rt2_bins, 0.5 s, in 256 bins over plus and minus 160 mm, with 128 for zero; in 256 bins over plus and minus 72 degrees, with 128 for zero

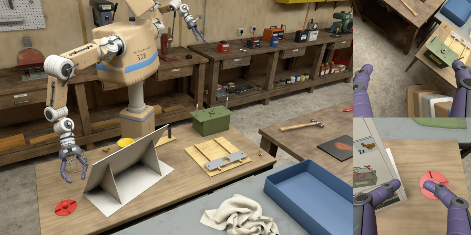R 123 -730 124, 48 -42 -77, -67 -74 -2, 37, tips 0 -27 146, 0 26 146. L 293 426 497, 65 -19 -73, -2 -97 24, 126, tips 0 75 146, 0 -74 147. Base. Camera 850 -1367 924, -33 81 -49, 92 38 1

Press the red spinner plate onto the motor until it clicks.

0 102 90 77 118 121 101 180 128 128 128 128 128 128 129 127 128 128 128 128 0 128 128 128 128 128 128 128 128 128
